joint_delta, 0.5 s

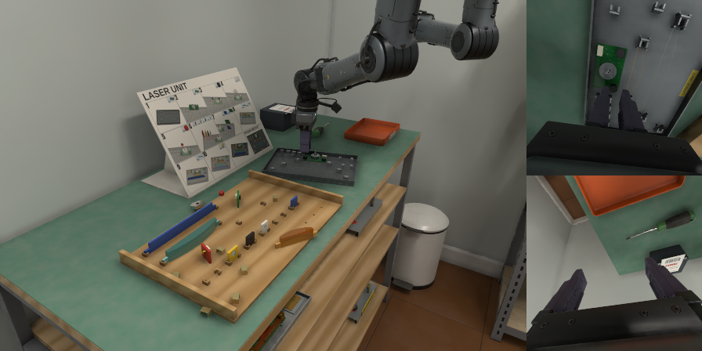R joints -9 -6 41 109 -55 -66 16, 397 -401 203, 48 -1 -88, 1 100 0, 94. L joints 1 -7 -31 72 22 -75 34, 370 26 49, 0 0 -100, -41 91 -1, 19. Torso joints 727. Base. Camera -256 975 499, 58 -69 -44, -76 -64 0

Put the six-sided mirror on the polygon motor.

R500500500500501500500500 L467545627603427421397525 B500500500
